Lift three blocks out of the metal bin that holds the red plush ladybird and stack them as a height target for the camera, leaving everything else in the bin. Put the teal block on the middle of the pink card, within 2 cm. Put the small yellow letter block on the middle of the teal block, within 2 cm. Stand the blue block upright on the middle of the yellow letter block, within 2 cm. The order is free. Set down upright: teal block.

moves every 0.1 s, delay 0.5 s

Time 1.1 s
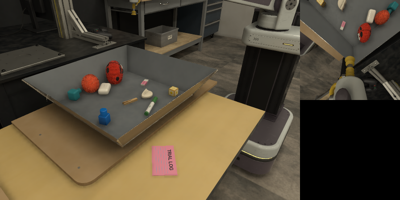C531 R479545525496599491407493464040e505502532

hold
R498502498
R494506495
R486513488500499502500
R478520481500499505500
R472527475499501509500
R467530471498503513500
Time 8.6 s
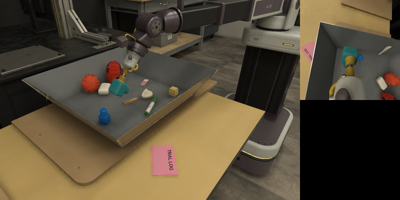C531 R479574403455581463412466534000e519535438

R530534471512501484500
R521548479513501485500
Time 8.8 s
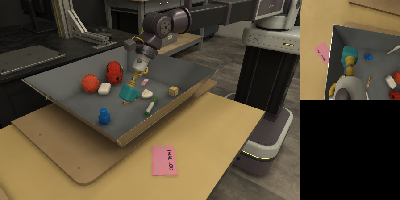C531 R488574395462586466410474535000e524534431

R514553486513501487500
R508552492511501490500
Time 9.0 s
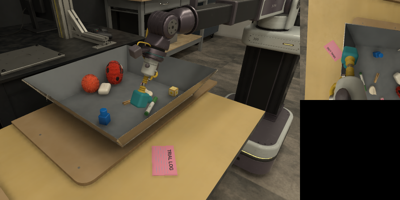C531 R496575387472592472408482536000e527531421

R505546495507500493500
R502534498504500496500
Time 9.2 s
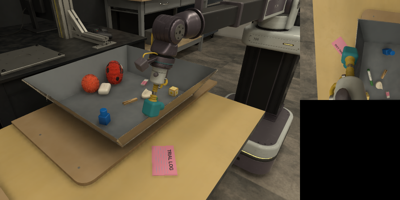C531 R503579381482596480407490536000e529532411

R500523500
R500511501
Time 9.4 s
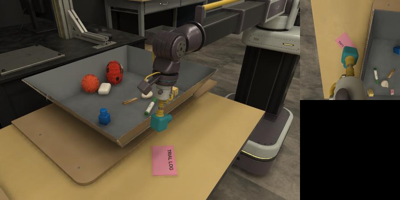C531 R508589377491599490407495536000e529539402

R500505501
R500501500
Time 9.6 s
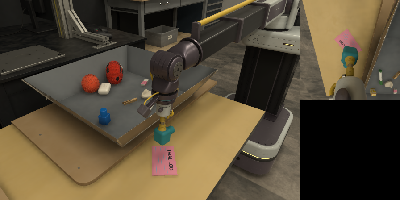C531 R509600375497600497407499536000e527548396

hold
hold
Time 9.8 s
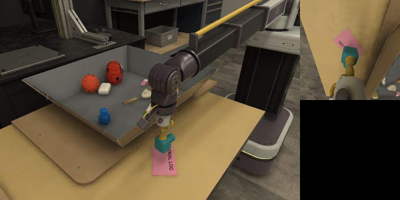C531 R509606375500600500407500536000e526555394

R498505499
R497511498
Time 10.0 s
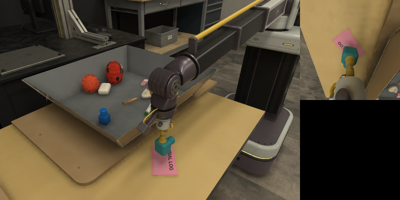C531 R509608375500600500407500536000e526558394

R498516498
R499518499
R500517500
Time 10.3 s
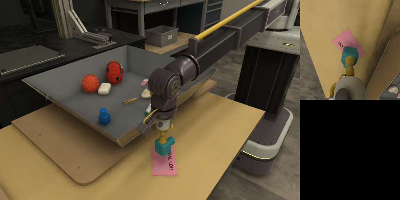C531 R509609375500600500407500536000e526558394

R499513500
R500507500
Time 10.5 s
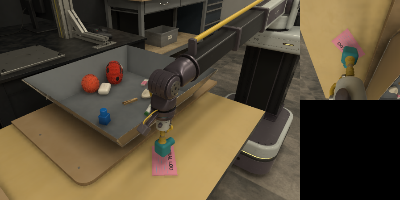C531 R509610375500600500407500536000e526558394

R500505500
R500503500
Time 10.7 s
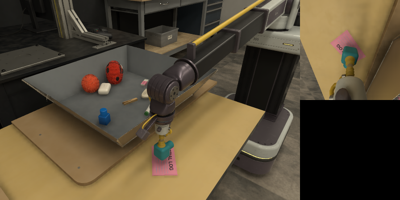C531 R509613375500600500407500536000e525561393

hold
hold
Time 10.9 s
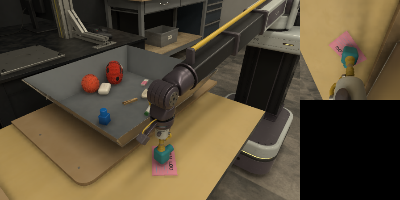C531 R509617375500600500407500536000e525565393

R500501500500499500530
hold
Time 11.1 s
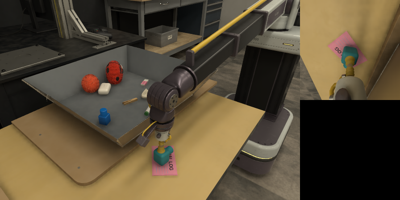C531 R508618375500600500407500536000e525566393

R500501500500500500500
hold
hold
